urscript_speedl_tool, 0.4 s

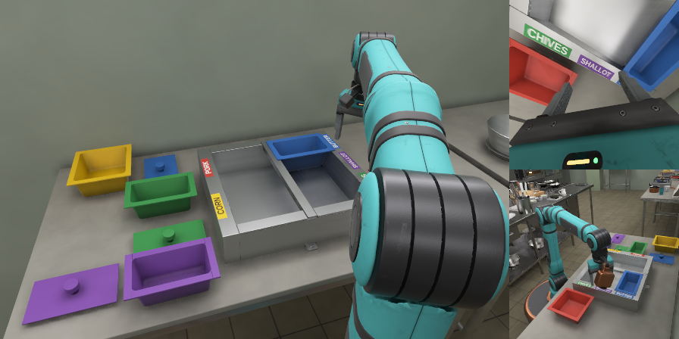R 260 433 764, -1 100 0, -86 -1 52, 86. Camera 585, -1 57 82, 100 1 0

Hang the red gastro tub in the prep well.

speedl(in_tool([0.015, -0.215, 0.008, 0.02, -0.01, -1.02]), a=5)
rq_move(56)
